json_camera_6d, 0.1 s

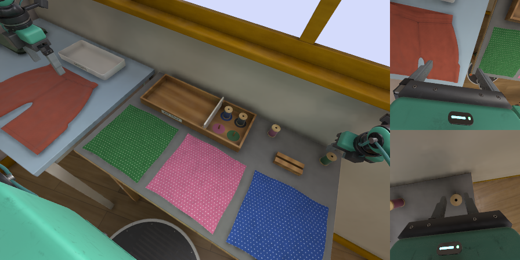R 500 75 630, 12 26 96, 87 44 -23, 44. L -476 -213 580, -6 56 83, 86 45 -24, 110. Base. Camera 609, 6 -56 -83
{"right": {"position": [0.500, 0.075, 0.630], "rotation": [0.483, -0.859, 0.170, 0.867, 0.444, -0.226], "gripper": 0.044}, "left": {"position": [-0.476, -0.213, 0.580], "rotation": [0.505, -0.697, 0.509, 0.861, 0.448, -0.240], "gripper": 0.110}, "base": [0.000, 0.000, 0.000]}

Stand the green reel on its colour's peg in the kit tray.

{"right": {"position": [0.500, 0.078, 0.635], "rotation": [0.484, -0.859, 0.167, 0.866, 0.443, -0.231], "gripper": 0.044}, "left": {"position": [-0.476, -0.213, 0.581], "rotation": [0.505, -0.698, 0.508, 0.861, 0.448, -0.240], "gripper": 0.110}, "base": [0.000, 0.000, 0.000]}
